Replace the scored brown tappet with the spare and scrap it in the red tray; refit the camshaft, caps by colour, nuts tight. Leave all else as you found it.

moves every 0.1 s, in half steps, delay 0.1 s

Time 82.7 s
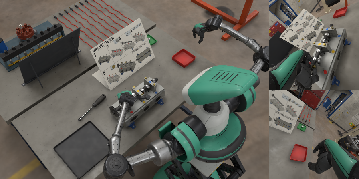C553 R588786564500600500457500591022t515521624i516572625m506544574r490540566l479539560e670771510 L482810459499600499496499400007t517469607i518437608m507457574r490459566l479461559e472766352

L501500503503600497500
L501500503501606498500
L502500501501610498500t501498500i500502500
L504500501499612497500t500495500i500505500
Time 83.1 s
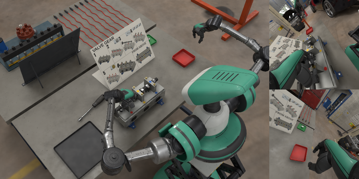C553 R588786564500600500457500590022t515521624i516572625m506544574r490540566l479539560e670771510 L482810460499600500435499424007t517469607i518437608m507457574r490459566l479461559e469764360

L504500501499614497500t500495500
L504498501499614497500i501505500e490488605
L506498500499610497500t500503500i501505500
L504498500498576499500i500505500
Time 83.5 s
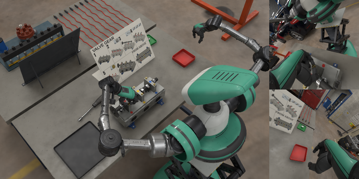C553 R588786564500600500457500590022t515521624i516572625m506544574r490540566l479539560e670771510 L483810460500600501400500497001t517465607i518442608m507457574r490459566l479461559e465762380

Lt500499498i500502498m500500499r500500499
L500500500498506499500t501494497i501504496m500500497r500500497l500500498
Lt501493497i501505496
Lm500500497r500500497l501500497
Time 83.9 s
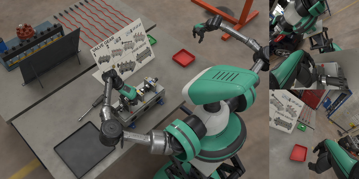C553 R588786564500600500457500590022t515521624i516572625m506544574r490540566l479539560e670771510 L484811460501600500405500531000t518466606i519445607m507457572r490459565l479461558e466761389

L500498500499496502500t500494498i501506498m500500497r500500497
L498498499499462502500m500500497l501499498e499498470
L498498499500418500500m500500497r500500497l500500498
Re500500500 L496498499500394500500t501496498i501505497m500500497l500500498e503506405
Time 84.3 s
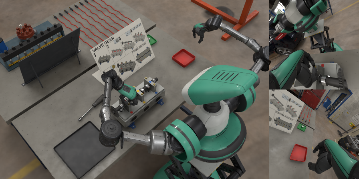C553 R588786565500600500457500590022t515521624i516572625m506544574r490540566l479539560e670771510 L483810460500600500401500512000t517465606i519445608m507456569r490460561l479460555e465762382

L496500499500388500500t501495498m500500497r500499497l500500498
L496500499500386500500t501494497i501507496m500500497r500499497l500499498
L497500497500386500500t501493497m500500497l500499498
L498498495500390500500m500499498r500499498e526518414
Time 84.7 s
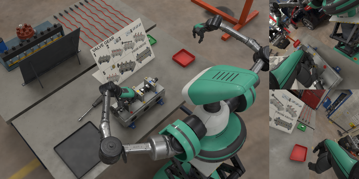C553 R588786564500600500457500591022t515521624i516572625m506544574r490540566l479539560e670771510 L483810460499600499418499443000t517465606i519444608m507456565r490459558l479460553e467764367

L500498496503394499500i502508496l500499499
L500500496502398501500m500499499r500499499l500499499
L501498496500400500500t502493497i502509495r500499499
L501498496500400500500e505490498
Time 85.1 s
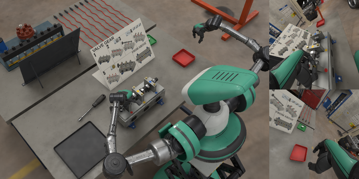C553 R588786564500600500457500590022t515521624i516572625m506544574r490540566l479539560e670771510 L482810460500600499491499400000t516464606i520445608m507455563r490458556l478458551e472768352

L501498496499398502500
L503498497499396502500
L503498497499392502500e484440571
L503498497499388502500
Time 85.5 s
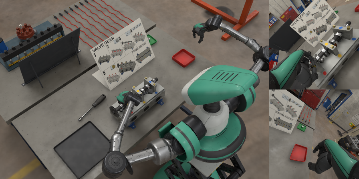C553 R588786564500600500457500590022t515521624i516572625m506544574r490540566l479539560e670771510 L482810459501600500562499422000t517464606i520445608m507455563r490457556l478458551e470760360

L503498497497386503500
L505498498497386503500e500440626
L504498500497386503500
L506498500497386501500e522454613
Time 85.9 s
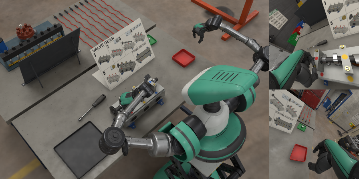C553 R588786564500600500457500590022t515521624i516572625m506544574r490540566l479539560e670771510 L482810459501600500599499483000t517464606i520445608m507455563r490457556l478458551e469750378

L506500500497386501500e536442597
L504498500497390501500t502495498i500506497e542448582
L504498501497402501500t501498499i500502499e539458562
L504498501497416501500t500501500i500499500e530472545
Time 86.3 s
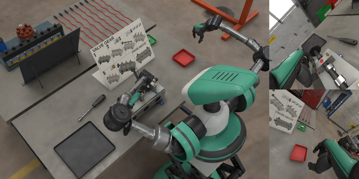C553 R588786564500600500457500591022t515521624i516572625m506544574r490540566l479539560e670771510 L483810459501600501573499568000t517465606i519445608m507455563r490457556l478458551e477738401

L504500501497430501500t500501500e537464537
L502500501500458500500t500502501i500499500e532466523
L500498500500496500500t500503501i500498500
L498498499501550498500t500506501i500493499m500501502r500501502l500501501
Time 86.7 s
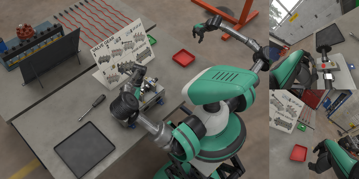C553 R588786564500600500457500590022t515521624i516572625m506544574r490540566l479539560e670771510 L484810459500600500541500591003t517467607i520442609m507455563r490457556l478458551e483732405

L497500497501592498500t500503500i499493499m500501506r500501504l500502504e496490460
L497498497500610500500t500500499i498496499l501503504
L499498497500614500500m499500506r500501506l501501505e475512424
L498498499502614501500i499501500m499500506e457542409
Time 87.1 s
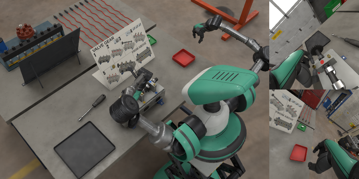C553 R588786564500600500457500590022t515521624i516572625m506544574r490540566l479539560e670771510 L483810459501600500588499547009t517470607i518436607m507456568r490459560l478461555e480732394

L497500501502612501500t501500500r500501505l500500503e448572395
L497500501503612499500r500500502e454592384
L497500501503612499500r500500502l500500502
L496498500502612501500m500500501
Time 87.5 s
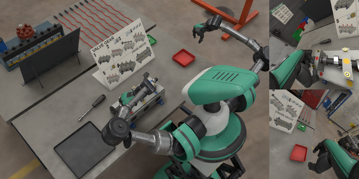C553 R588786564500600500457500590022t515521624i516572625m506544574r490540566l479539560e670771510 L483810459501600499594499466008t518469606i518436608m506457573r490460565l478461558e471749370

L497498501502612501500
L499500502503606499500
L499500502503600497500
L499500502503598497500
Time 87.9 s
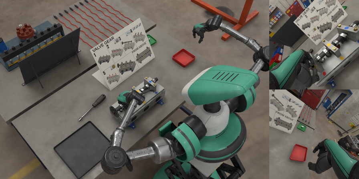C553 R588786564500600500457500590022t515521624i516572625m506544574r490540566l479539560e670771510 L482810459500600499541499409008t518469606i518436608m506457574r490460566l478461559e472764353

L499500504503598499500
L499500504503598499500
L499500502501600496500
L501498503501604496500
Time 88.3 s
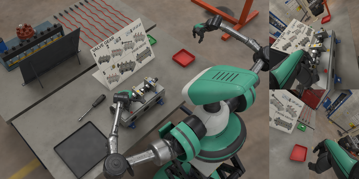C553 R588786564500600500457500591022t515521624i516572625m506544574r490540566l479539560e670771510 L482810460499600499469499405008t518469606i518436608m506457574r490460566l478461559e470765355

L501498503501608498500
L504500501499612497500t500496500i501504500
L504500501499612497500t500495500i501505500
L504500501499612497500i501505500
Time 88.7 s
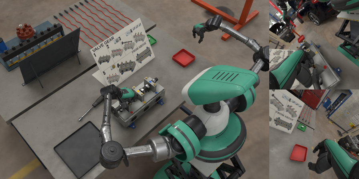C553 R588786564500600500457500591022t515521624i516572625m506544574r490540566l479539560e670771510 L483810460499600500410499457005t518468606i518438608m506457574r490460566l478461559e466762372

L504500500499614497500i500505500e493490604
L506498500499596497500t500503500i500505500
L504498501498552499500i500505500
Lt500499498i501502498
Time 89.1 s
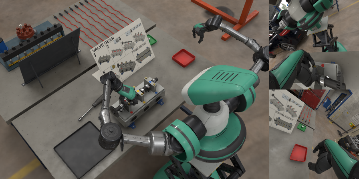C553 R588786565500600500457500590022t515521624i516572625m506544574r490540566l479539560e670771510 L484810460500600501404500528002t518467607i518444609m506457574r490460566l478461559e466761388

L499498497498502499500t500495497i501504496m500500497r500500497l501500498
L499500497t500493497i501505496
Lm500500497r500500497l501500497
L500498500499482502500t501494498i501506497m500500497r500500497
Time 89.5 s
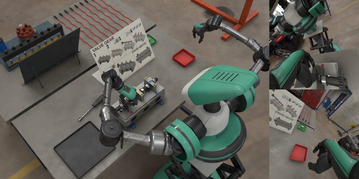C553 R588786564500600500457500590022t515521624i516572625m506544574r490540566l479539560e670771510 L484810460501600500405500530000t518466605i519444607m506457571r490460564l479461558e466761389

Re501500498 L498498499499440502500i501507497m500500497l500500498e499498451
L498498499500404500500t501493497m500500497r500500497l500500498
L496498499500390500500m500500497l500500498
L496500499500386500500m500500497r500500497l500499498e514512399
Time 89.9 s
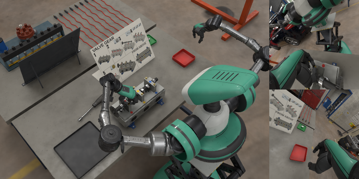C553 R588786565500600500457500590022t515521624i516572625m506544574r490540566l479539560e670771510 L483810460499600500400499492000t518465606i519445608m506456568r491460561l479461555e465762380

L497500497501386498500i502508496m500500497l500499498
L497500497501388498500m500500497r499499498l500499498
L498500495500392500500
L500500496500396500500m500499498r500499498l500499499
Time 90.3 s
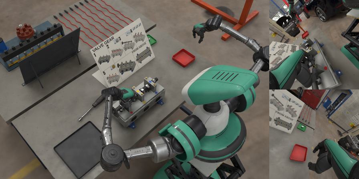C553 R588786564500600500457500591022t515521624i516572625m506544574r490540566l479539560e670771510 L482810460500600499439499421000t517465606i520444608m506456564r490460558l479460553e469765360

L501500496500400500500
L501500496500400500500e510494485
L502500494499400502500r499498499l500499499
L504498495499398502500
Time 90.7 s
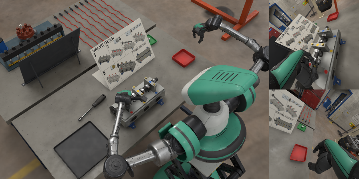C553 R588786564500600500457500590022t515521624i516572625m506544574r490540566l479539560e670771510 L482810459501600500519499402000t517465606i520444608m506455562r490459556l478459551e472766352

L503500497499394502500
L503500497497390501500e482436587
L505500498497388501500
L505500498497386503500e497430623
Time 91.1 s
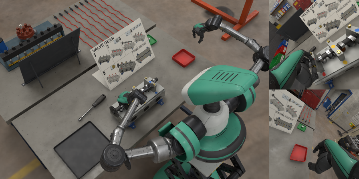C553 R588786564500600500457500590022t515521624i516572625m506544574r490540566l479539560e670771510 L482810459501600500583499444000t517465606i520444608m506455562r490457556l478458551e469755368

L505500498497386503500
L504500500497386501500e514456616
L506500500497386501500e532442604
L506500500497386501500t502494497e542440593
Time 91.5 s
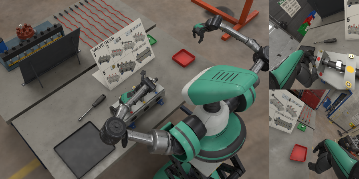C553 R588786564500600500457500590022t515521624i516572625m506544574r490540566l479539560e670771510 L483810459501600501597499525000t517465606i520444608m506455562r490457556l478458551e472743392

L506498502496388500500t501497499i500503498e546446577
L504498501498390499500t500501500i500499500e545458564
L504498501499414502500i500499500e543460544
L502498501499456502500t500502500i500498500
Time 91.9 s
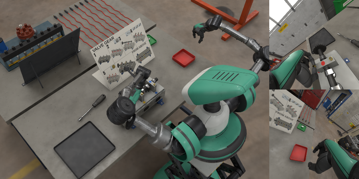C553 R588786564500600500457500591022t515521624i516572625m506544574r490540566l479539560e670771510 L484810459500600501557499582000t517465606i520444608m506455562r490457556l478458551e479735403

L500498500498512499500t500503501i500498500
L499500497499566497500t500504500i500497500e500488477
L497500497501596498500t500503500i499494499m500501505r500501502l500500502
L497498497500606500500t500501500i498496499m500501506r500502506l501502505
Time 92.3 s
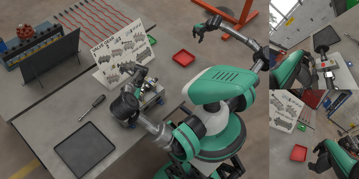C553 R588786565500600500457500590022t515521624i516572625m506544574r490540566l479539560e670771510 L484810459500600500559500581005t517468606i520441608m506455562r490457556l478458551e482732403

L498498499500606500500i498498500m500500506r500501504l501503506e470520425
L498498499500606500500m500500506r500501503l500501503e458544412
L497500501503606499500m500500505r501502504l500500502e452568399
L497500501503606499500m500500504l500500502e458582388
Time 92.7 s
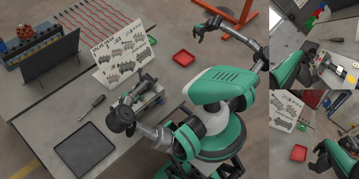C553 R588786564500600500457500590022t515521624i516572625m506544574r490540566l479539560e670771510 L483810459501600499600499505008t517470606i518437608m506456571r490459561l478460556e474739382

L498500499502606501500r500501503
L498500499502606501500r500499502l501501502e488594389
L499498502503606499500
L497500501501606498500r500499501
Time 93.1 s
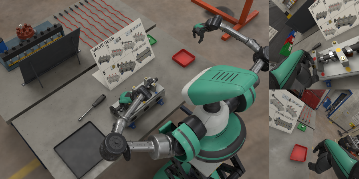C553 R588786564500600500457500590022t515521624i516572625m506544574r490540566l479539560e670771510 L482810459500600499574499433008t517470606i518437608m506456574r490460565l479461559e470758360

L497500501503604499500
L499500504503600497500
L499500504503598497500t500496501i500505500
L499500502501596496500
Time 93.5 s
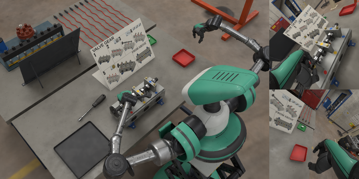C553 R588786564500600500457500590022t515521624i516572625m506544574r490540566l479539560e670771510 L482810459499600499516499401008t517470606i518437608m506456574r490460566l479461559e472766352

L499500502501596498500t501496500i501506500
L501500503501600498500i501506500
L503500503501596496500t500498499i500501499
L503500503501560496500t500501500i500502499
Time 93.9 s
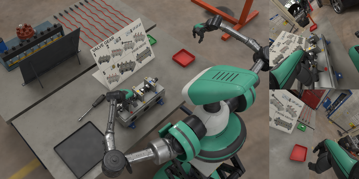C553 R588786564500600500457500591022t515521624i516572625m506544574r490540566l479539560e670771510 L482810460499600500446499416001t518465607i519442609m506456574r490460566l479461559e469765358

Lt500499498i501504497
Lt500496497i501507497m500500497r500500497l500500498
Lt500493496i501508496
L500498500500492500500t500494497m500500497r500500497l501500497
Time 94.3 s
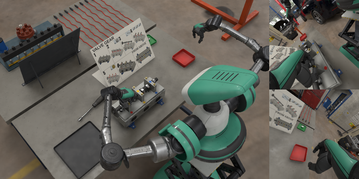C553 R588786564500600500457500590022t515521624i516572625m506544574r490540566l479539560e670771510 L483810460500600500426500433000t518466606i519444608m506456573r490460565l479461559e468764363

L498498499498460499500t500493497m500500497r500500497
L499498497498428499500t500494498i501507497m500500497l501499498
L499498497500416500500i501506497m500500497r500500497l500500498e521506450
L499498497500414500500m500500497l500500498
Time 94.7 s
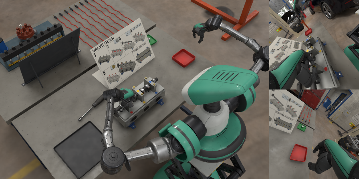C553 R588786564500600500457500590022t515521624i516572625m506544574r490540566l479539560e670771510 L482810460500600500454500411000t517465606i519445608m506456568r491460561l479460555e470766355

L500498496499414502500m500500497r499500497l500500498
L500500496499412502500m500500497l500499498
L501500496500412500500t501495497m500500497r500499498l500499498
L501498496500412500500
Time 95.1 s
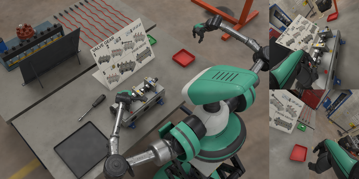C553 R588786564500600500457500591022t515521624i516572625m506544574r490540566l479539560e670771510 L482810460500600500517500401000t517465606i519444608m507456564r490460558l479460553e472766352

L501498496497412501500m500499499r500499499l500499499
L501500496497412501500e486448559
L503498497497412501500
L503498497497412501500r500499499
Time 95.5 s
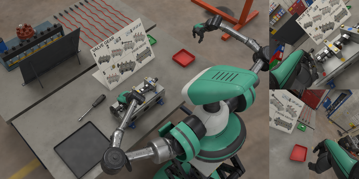C553 R588786564500600500457500590022t515521624i516572625m506544574r490540566l479539560e670771510 L482810459501600501573500432000t518465606i519444608m507455563r490459557l478459551e469757363

L503500497497412501500e497444595
L503500497497412501500t500496498r500498499
L503498497497414501500e509460595
L505500498496414500500
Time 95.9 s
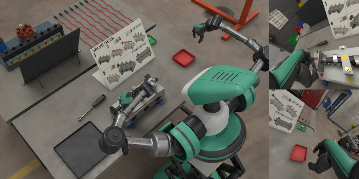C553 R588786564500600500457500590022t515521624i516572625m506544574r490540566l479539560e670771510 L482810459501600501599499489000t518465606i519444608m507455563r490457556l478459551e470748382

L504500500496412500500e522462585
L504500500496412500500e530456575
L504498500497412501500e536456565
L504498500497412501500e537460556
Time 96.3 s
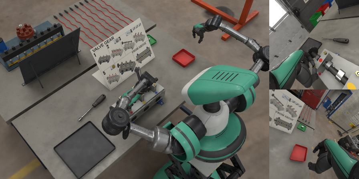C553 R588786564500600500457500591022t515521624i516572625m506544574r490540566l479539560e670771510 L483810459500600501586499551000t518465606i519444608m507455563r490457556l478459551e475739397

L504498500498412499500e529474547
L504498501498422499500e538464540
L504500501498452499500e531468525
hold
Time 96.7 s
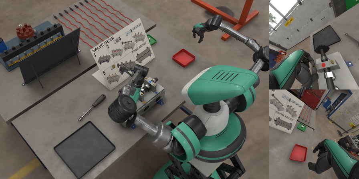C553 R588786564500600500457500590022t515521624i516572625m506544574r490540566l479539560e670771510 L484810459500600500543500590000t518465606i519445608m507455563r490457556l478459551e482733405

hold
hold
L502496501500502500500
L502490501
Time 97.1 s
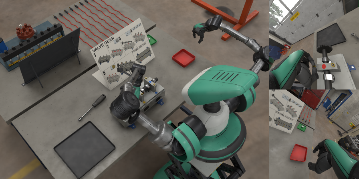C553 R588786564500600500457500590022t515521624i516572625m506544574r490540566l479539560e670771510 L484810459500600500540500592000t518465606i519445608m507455563r490457556l478459551e483732406

L502484501
L500480500
L496474494
L488472487500506500500
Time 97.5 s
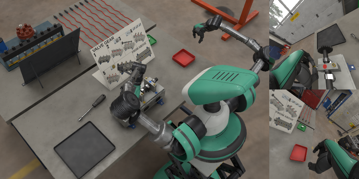C553 R588786564500600500457500591022t515521624i516572625m506544574r490540566l479539560e670771510 L484806459500600500540500592000t518465606i519445608m507455563r490457556l478459551e483731404

L471476468500534500500
L456486447500564500500e484496413
L444492432501578498500e472516376
L437496423500584500500e453566352
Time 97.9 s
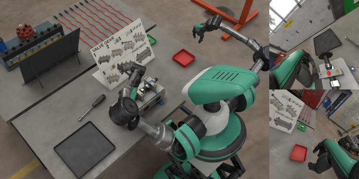C553 R588786565500600500457500590022t515521624i516572625m506544574r490540566l479539560e670771510 L476802451500600500566500575000t518465606i519445608m507455563r490457556l478459551e479732386

L432500419500584500500e457604335
L429502420500582500500e482624331
L439510430501578503500e504648348
L448518440501572503500e520668373
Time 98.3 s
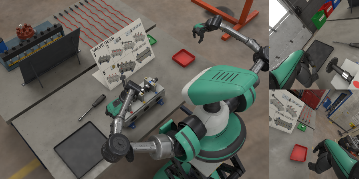C553 R588786564500600500457500590022t515521624i516572625m506544574r490540566l479539560e670771510 L462802434502600500597498523000t518465606i519445608m507455563r490457556l478459551e474758352

L451534443501572503500e546678395
L452556446501578503500e579658404
L457576450501582503500
L467590462501582503500
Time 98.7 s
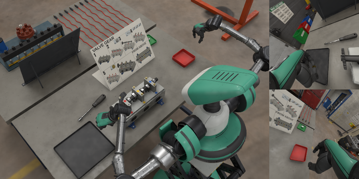C553 R588786564500600500457500590022t515521624i516572625m506544574r490540566l479539560e670771510 L451811423502600500595499468000t517465606i519445608m507455563r490457556l478459551e488790331

L477594476501570503500
L485594484501550503500t501496498e554538475
L488588487502530501500e537518482
L492578488502512501500e521490484
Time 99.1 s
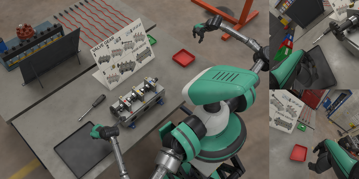C553 R588786564500600500457500590022t515521624i516572625m506544574r490540566l479539560e670771510 L446831417500600499571499429000t518465606i519445608m507455563r490457556l478459551e500799325

L493566489e507470486
L493552491e502472488
L496536494e498478495
L499518497e496482499
